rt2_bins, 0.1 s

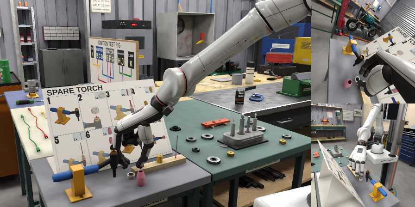R 426 453 53, 1 1 -100, 51 86 1, 22, tips 22 45 175, 33 88 177, 9 89 177, -14 58 92, -30 56 83. Base. Camera -367 674 459, 91 -34 -25, -35 -94 1

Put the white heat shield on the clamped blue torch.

0 128 128 128 128 128 128 194 128 129 128 128 128 128 128 128 128 128 128 128 128 128 128 128 128 128
